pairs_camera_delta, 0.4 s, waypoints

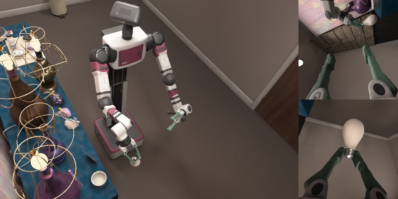R -77 342 1382, 44 83 35, 77 -55 34, 23. L 140 153 1522, -56 40 -73, -18 79 58, 78. Camera 1460, 12 -61 -78

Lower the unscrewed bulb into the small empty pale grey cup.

R: position x=-65 y=+26 z=-17 rotation rx=-11.9 ry=-22.7 rz=+10.0 grip=-6 | L: position x=+0 y=+0 z=+0 rotation rx=-0.1 ry=+0.0 rz=+0.1
